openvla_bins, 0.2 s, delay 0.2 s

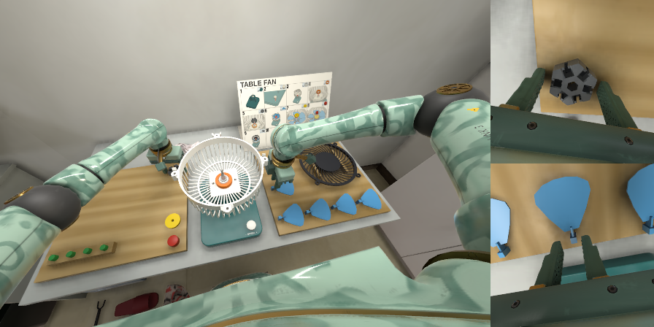R 111 65 592, 0 61 79, 21 77 -60, 26. L -290 27 674, 0 61 79, -100 3 -2, 70. Base. Camera 1366, 0 -61 -79

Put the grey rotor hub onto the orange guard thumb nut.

128 128 128 128 128 128 59 128 128 128 128 128 128 96 128 128 128
